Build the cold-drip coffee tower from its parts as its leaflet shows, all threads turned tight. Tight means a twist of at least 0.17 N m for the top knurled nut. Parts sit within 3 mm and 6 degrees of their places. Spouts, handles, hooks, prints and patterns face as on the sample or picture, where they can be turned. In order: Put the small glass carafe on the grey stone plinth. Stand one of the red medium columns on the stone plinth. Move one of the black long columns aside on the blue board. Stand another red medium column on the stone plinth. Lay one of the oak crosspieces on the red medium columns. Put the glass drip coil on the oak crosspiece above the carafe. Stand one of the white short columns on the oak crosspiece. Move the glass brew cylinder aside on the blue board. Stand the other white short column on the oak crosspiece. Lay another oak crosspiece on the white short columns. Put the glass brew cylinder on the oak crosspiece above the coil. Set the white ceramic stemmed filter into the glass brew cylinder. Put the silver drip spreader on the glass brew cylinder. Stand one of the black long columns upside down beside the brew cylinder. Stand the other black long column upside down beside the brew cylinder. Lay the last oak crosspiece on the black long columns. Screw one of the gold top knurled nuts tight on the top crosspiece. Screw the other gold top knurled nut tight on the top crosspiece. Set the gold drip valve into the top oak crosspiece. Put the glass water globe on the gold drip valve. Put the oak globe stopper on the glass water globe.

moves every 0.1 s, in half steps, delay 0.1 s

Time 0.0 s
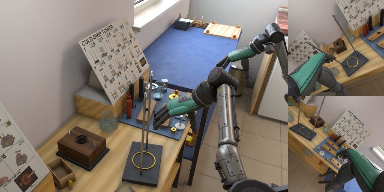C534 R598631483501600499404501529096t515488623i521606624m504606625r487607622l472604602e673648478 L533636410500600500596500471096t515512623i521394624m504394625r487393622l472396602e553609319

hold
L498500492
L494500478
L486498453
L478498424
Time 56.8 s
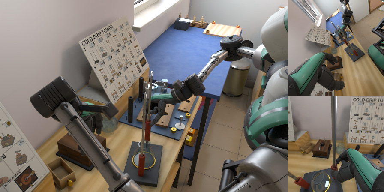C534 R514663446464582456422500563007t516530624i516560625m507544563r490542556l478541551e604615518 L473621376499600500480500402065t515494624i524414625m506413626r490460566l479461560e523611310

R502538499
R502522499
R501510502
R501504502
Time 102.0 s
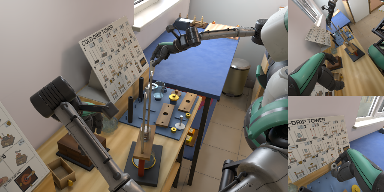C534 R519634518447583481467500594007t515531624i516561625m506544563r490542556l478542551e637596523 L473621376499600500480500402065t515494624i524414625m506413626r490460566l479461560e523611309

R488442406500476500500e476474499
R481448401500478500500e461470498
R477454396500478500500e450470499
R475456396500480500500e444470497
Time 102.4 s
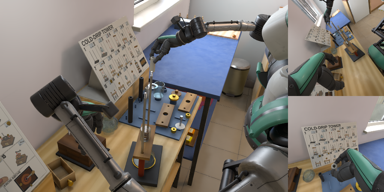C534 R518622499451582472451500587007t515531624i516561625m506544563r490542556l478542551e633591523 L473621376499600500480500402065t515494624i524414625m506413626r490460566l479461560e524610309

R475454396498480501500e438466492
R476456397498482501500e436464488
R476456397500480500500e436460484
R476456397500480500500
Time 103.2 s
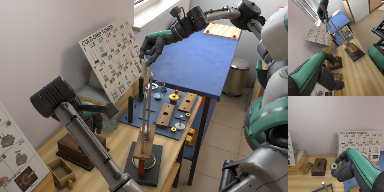C534 R508604455461583460429500570007t515531624i516561625m506544563r490542556l478542551e606576517 L473621376499600500480500402065t515494624i524414625m506413626r490460566l479461560e524610309

R494456395500488500500e443458453
R500456394500492500500e444460448
R505458395e448458443
R510462399e456456440
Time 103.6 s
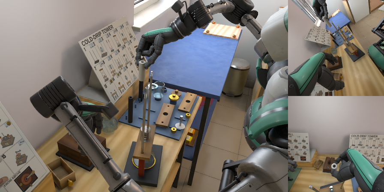C534 R506595434464583457423500564007t515531624i516561625m506544563r490542556l478542551e593567507 L473621376499600500480500402065t515494624i524414625m506413626r490460566l479461560e523611309

R512472414498500501500
R511484434
R505496459
R502504480
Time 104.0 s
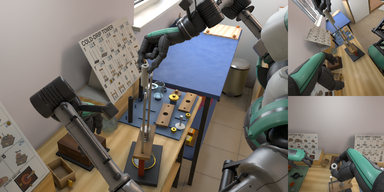C534 R508589416464583457423500564007t515531624i516561625m506544563r490542556l478542551e585560495 L473621376499600500480500402065t515494624i524414625m506413626r490460566l479461560e523610309

R501506494
hold
hold
R500500500
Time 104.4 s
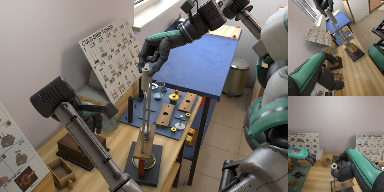C534 R509590413464582457423500564007t515531624i516561625m506544563r490542556l478542551e584560494 L473621376499600500480500402065t515494624i524414625m506413626r490460566l479461560e523610309

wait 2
R500500500
R502502499
R502506499
R502510499
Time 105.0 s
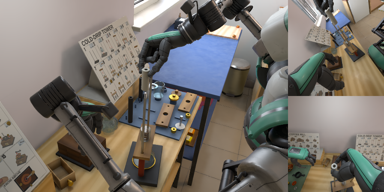C534 R509591413464582457423500564007t515531624i516561625m506544563r490542556l478542551e584560494 L473621376499600500480500402065t515494624i524414625m506413626r490460566l479461560e524610309

R502512499503500501500
R502514499
R502516499
R503520501
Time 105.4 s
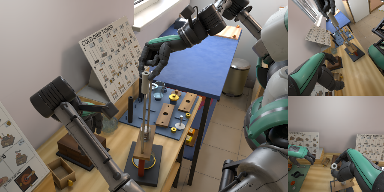C534 R509594413464583458423499564007t515531624i516561625m506544563r490542556l478542551e583560494 L473621376499600500480500402065t515494624i524414625m506413626r490460566l479461560e524610309

R503534501e498506504
R500550500e495510503
R500568500e489520505
R500584500e484528505
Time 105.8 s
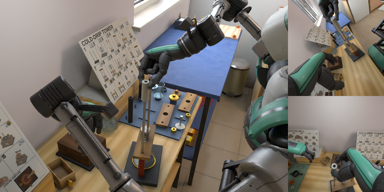C534 R509602413463583458423499564007t515531624i516561625m506544563r490542556l478542551e583562494 L473621376499600500480500402065t515494624i524414625m506413626r490460566l479461560e524610309

R500588500e482530504
R500590500e479532501
R502590499e478534499
R502594499e477536498
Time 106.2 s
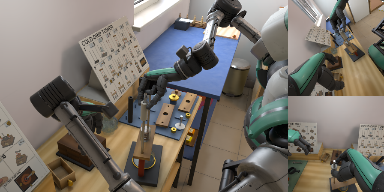C534 R509620413463583457423499564007t515531624i516561625m506544563r490542556l478542551e579568495 L473621376499600500480500402065t515494624i524414625m506413626r490460566l479461560e524610309

R500592500e477538498
R500590500e476542496
R503588501e478540495
R503584501e479540492
